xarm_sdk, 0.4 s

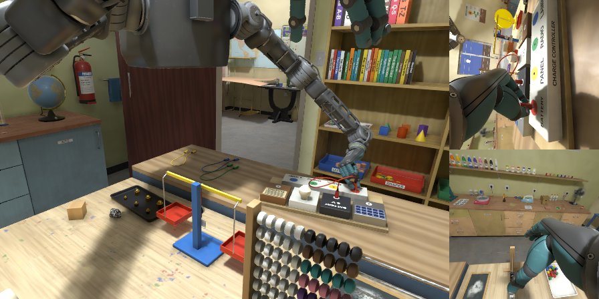R 616 -205 565, 10 44 -89, 98 -19 1, 96, tips 15 -12 123, 21 106 124, 4 106 125, -13 107 122. L 426 478 68, 59 -28 -75, 36 93 -7, 0, tips 12 -36 124, 16 -58 126, 7 -44 63, -10 -42 56. Base. Camera 801 -549 539, -69 64 -33, 68 74 2
right.set_servo_cartesian([616.3, -204.6, 565.3, 179.1, -26.6, 79.5])
right.set_gripper_position(850)
right.move_thumb(14.9, -12.0, 123.1)
right.move_index(21.1, 105.6, 124.2)
right.move_middle(3.9, 106.3, 125.3)
right.move_ring(-12.6, 106.7, 121.6)
left.set_servo_cartesian([425.7, 478.4, 68.1, -175.0, 40.8, 162.1])
left.set_gripper_position(3)
left.move_thumb(11.5, -35.7, 124.3)
left.move_index(15.7, -57.7, 125.9)
left.move_middle(6.8, -44.2, 63.3)
left.move_ring(-10.1, -42.0, 55.9)
base.move(0.0, 0.0, 0.0)

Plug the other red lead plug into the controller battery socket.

right.set_servo_cartesian([616.1, -204.8, 565.4, 179.1, -26.6, 79.5])
left.set_servo_cartesian([425.3, 479.4, 62.9, -175.2, 40.6, 162.0])
left.set_gripper_position(0)
left.move_thumb(16.7, -54.9, 117.8)
left.move_index(18.7, -38.4, 118.0)
left.move_middle(6.7, -44.2, 63.1)
left.move_ring(-10.0, -42.0, 55.8)
base.move(0.1, 0.0, 0.0)
